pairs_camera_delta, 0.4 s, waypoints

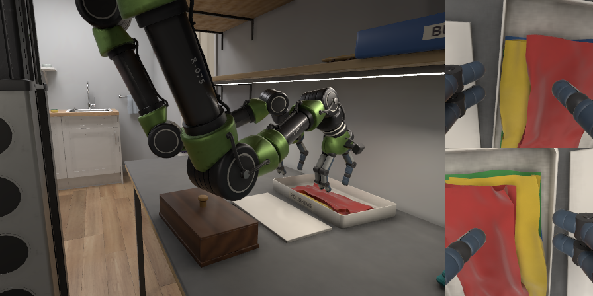R 317 98 772, 4 98 22, -91 13 -40, 59, tips 0 -38 145, 12 37 147, -12 37 146. L 231 67 927, 4 98 22, 91 -13 40, 59, tips 0 39 146, 12 -37 147, -12 -37 147. Base. Camera 1147, 1 -98 -20

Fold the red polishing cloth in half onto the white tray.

R: position x=-81 y=-55 z=-61 rotation rx=+6.8 ry=+1.8 rz=-14.0 grip=+1 thumb thumb_x=+0 thumb_y=+0 thumb_z=+0 index index_x=+0 index_y=+0 index_z=+0 middle middle_x=+0 middle_y=+0 middle_z=+0 | L: position x=-88 y=-61 z=-43 rotation rx=+6.7 ry=+1.8 rz=-14.0 grip=+1 thumb thumb_x=+0 thumb_y=+0 thumb_z=+0 index index_x=+0 index_y=+0 index_z=+0 | base forward=+0 left=+0 turn_left=+0.0
